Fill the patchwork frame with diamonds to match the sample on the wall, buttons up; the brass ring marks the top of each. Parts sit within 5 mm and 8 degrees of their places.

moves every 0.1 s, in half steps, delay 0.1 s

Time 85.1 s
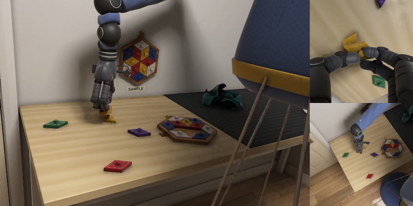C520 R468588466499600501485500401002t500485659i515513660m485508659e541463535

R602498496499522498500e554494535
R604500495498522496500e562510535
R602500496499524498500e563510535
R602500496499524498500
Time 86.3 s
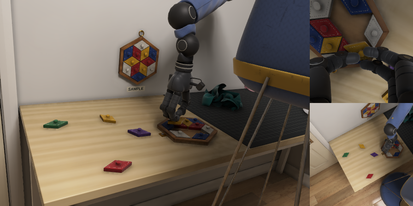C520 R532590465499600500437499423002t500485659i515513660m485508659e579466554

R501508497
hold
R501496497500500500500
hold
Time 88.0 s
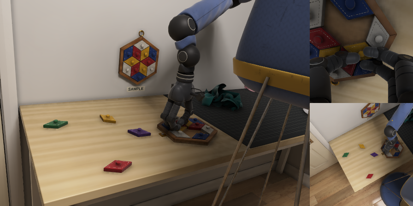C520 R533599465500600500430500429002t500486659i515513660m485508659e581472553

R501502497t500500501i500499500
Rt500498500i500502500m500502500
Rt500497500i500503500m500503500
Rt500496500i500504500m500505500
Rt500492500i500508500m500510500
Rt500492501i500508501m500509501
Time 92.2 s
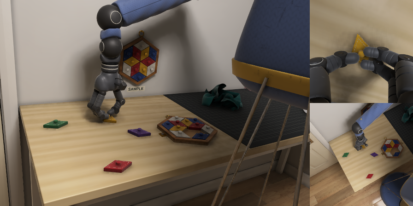C520 R466600476500600500432500426004t500485658i515513660m485509659e543468535

R499486498i500496498
R501474497i500495498m500499500
R513456495
R530444493e519462519
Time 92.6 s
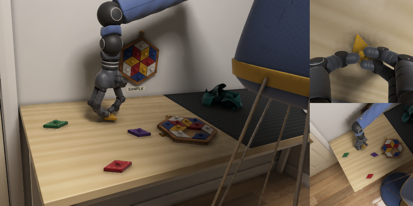C520 R466598476500600500432500426003t500485658i515513660m485509658e544467536

R559452492e535470527
R584470488e548486531
R595486487
R596494486
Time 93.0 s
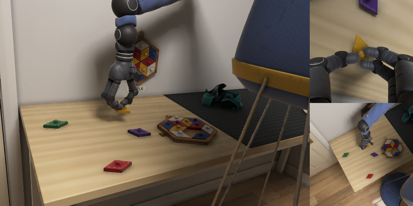C520 R481588474500600500432500426003t500485658i515513660m485508658e551461542

R598500485
R596500486e558504528
R598498485e556504525
R598498485e558506524
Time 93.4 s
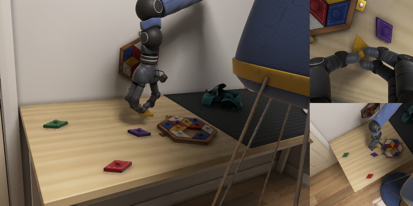C520 R502588471499600500432500427003t500485658i515513660m485508658e563462548

R598500485e560506525
R596498486500498500500e558504519
R598498485
R598498485
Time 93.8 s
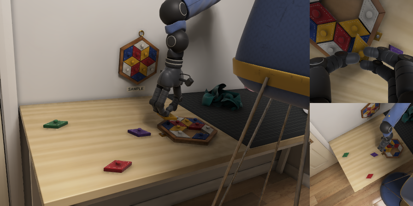C520 R524588469499600500433500426003t500485658i515513660m485508658e576462553

R598500485
R595504484
R581512487e556516511
R562518490
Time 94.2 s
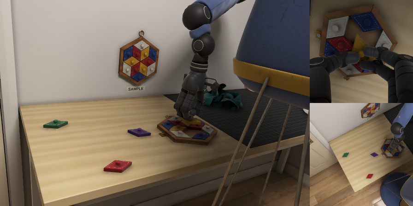C520 R545589466499600500433499426003t500485658i515513660m485508658e589466556

R537518492
R516516496501500497500
R504508498
R500500496499500498500
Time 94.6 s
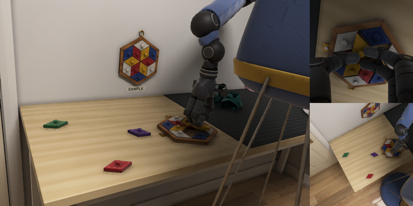C520 R552593465500600500433500426003t500485658i515513660m485508658e594470557

hold
hold
R499504498500506500500
R499512498501512502500t500503499i500494497
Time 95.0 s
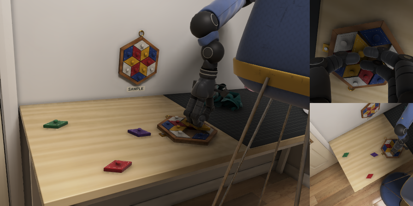C520 R552593465500600500432500426003t500485658i515513660m485508658e594470557

R499520498
R501522497
R502516499
R504508500500500500500
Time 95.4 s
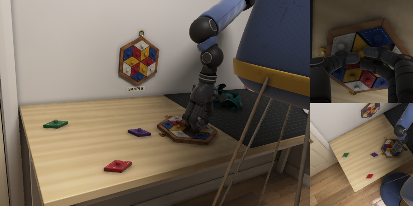C520 R552598465500600500429500430002t500485659i515513660m485508658e595473557

R504504498
R501502497
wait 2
Rt500501500i500497499
R501502497t500500501i500499500
Rt500498500i500501500m500502500
Rt500497500i500503500m500503500
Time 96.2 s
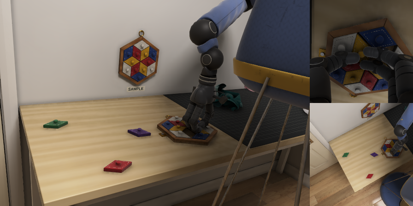C520 R552599466500600500429500430003t500485659i515513660m485508658e597474557

Rt500496500i500504500m500505500
Rt500492501i500508501m500510501
Rt500492501i500508501
Rt500492501i500508501m500507501
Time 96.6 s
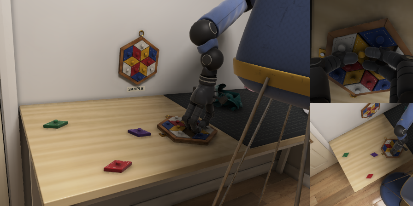C520 R553599466500600500429500430014t500480658i515517659m485515659e597475557

R498498496i500506501
R498490496m500502501
R497478495t500498501i500503501
R487460484t500502500i500498500
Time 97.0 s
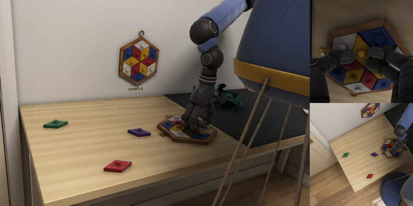C520 R552598466500600500429500430026t500474659i515524660m485520660e596474557

R473450469500498500500t500504500i500497500e444466493
R451462449i500497500
R432478432500496500500i500498500
R427490425
